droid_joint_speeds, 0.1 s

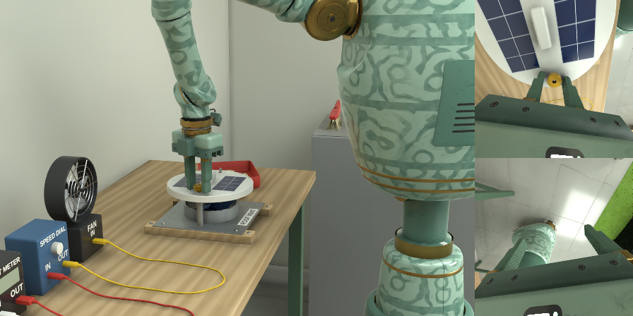R joints 7 -2 12 94 135 122 126, 372 -294 -9, 0 0 -100, 0 -100 0, 110. L joints 20 113 -82 129 70 -34 169, 130 485 117, 0 -1 -100, -82 -58 0, 34. Torso joints 472. Base. Camera -1179 735 545, 93 -24 -27, -25 -97 -1

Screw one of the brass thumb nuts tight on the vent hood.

[0.01, 0.00, 0.00, -0.01, 0.00, 0.00, 0.00, 0.00, -0.35, 0.02, 0.23, -0.02, -0.07, 0.16, -1.76, 1.00, 0.000, 0.000, 0.000, 0.00]
